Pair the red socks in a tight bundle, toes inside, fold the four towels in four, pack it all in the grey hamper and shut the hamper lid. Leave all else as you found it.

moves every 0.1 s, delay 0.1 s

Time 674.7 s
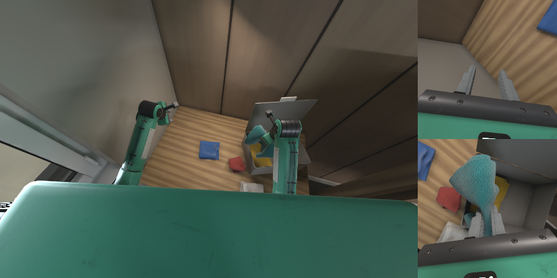C558 R576652349507593536586476545013e570651250 L444652384510582556520554418042e414645273 E503558

R524506507499518505500e492498514
R520507507498517505500e492498514
R515513506496515503500
R511520505494513501500
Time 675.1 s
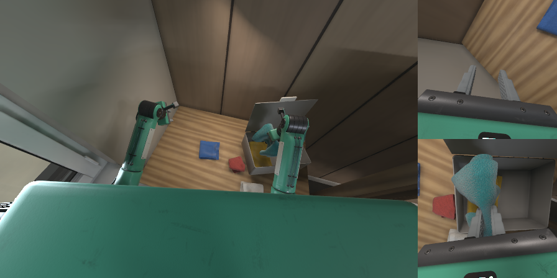C558 R585655352508595531596484523013e567651255 L444652384510582556520554418042e414645273 E503558

R508528505492511500500
R506534505492510500500
R504532504492507502500
R502528503492504504500
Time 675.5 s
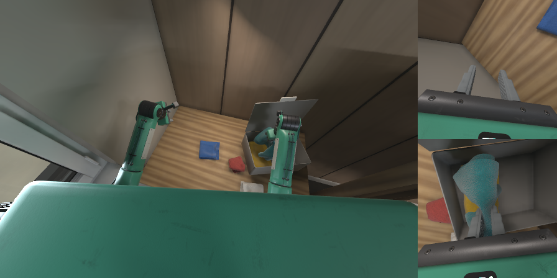C558 R588668355512598518598486511013e565650259 L444652384510582556520554418042e414645273 E503558

R502524501491502506500
R501520501492500507500
R501511500495500505500
R500504499
